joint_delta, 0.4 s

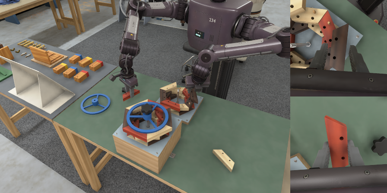R joints 104 20 -118 72 -71 19 -34, 585 -145 75, 1 0 -100, -8 -100 0, 32. L joints 114 47 -120 121 -59 29 -149, 357 115 105, -27 -30 -91, -73 69 0, 41. Torso joints 710. Base. Camera 1102 593 822, -49 -58 -65, -73 68 -5

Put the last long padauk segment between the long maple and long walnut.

R630509496660485565393468 L510644504529500430692511
